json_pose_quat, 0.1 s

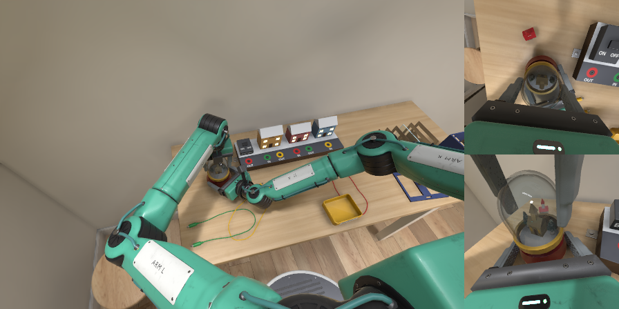R 614 256 21, 77 50 -38, 54 -84 0, 96. L 618 261 93, 1 -1 -100, -2 -100 0, 79. Base. Camera 135 318 817, 58 -14 -81, -25 -97 -1
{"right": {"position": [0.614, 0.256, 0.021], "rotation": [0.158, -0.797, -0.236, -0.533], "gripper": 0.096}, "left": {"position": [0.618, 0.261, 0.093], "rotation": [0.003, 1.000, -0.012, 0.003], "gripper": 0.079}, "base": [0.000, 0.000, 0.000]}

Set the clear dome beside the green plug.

{"right": {"position": [0.615, 0.256, 0.021], "rotation": [0.156, -0.797, -0.236, -0.534], "gripper": 0.086}, "left": {"position": [0.617, 0.261, 0.113], "rotation": [0.000, 1.000, -0.021, 0.006], "gripper": 0.070}}
